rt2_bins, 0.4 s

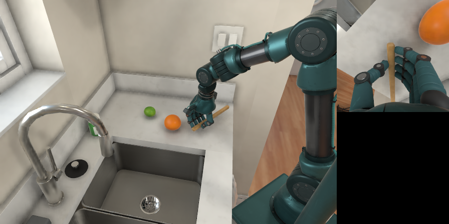R 458 104 959, 9 1 -100, 98 15 9, 10, tips 0 -18 144, 35 11 146, 12 11 146, -12 11 146, -35 11 146. Camera -124 633 1643, 66 -42 -63, -54 -84 -1

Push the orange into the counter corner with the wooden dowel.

0 144 190 175 151 67 59 255 128 128 129 128 128 128 128 128 128 128 128 128 128 127 128
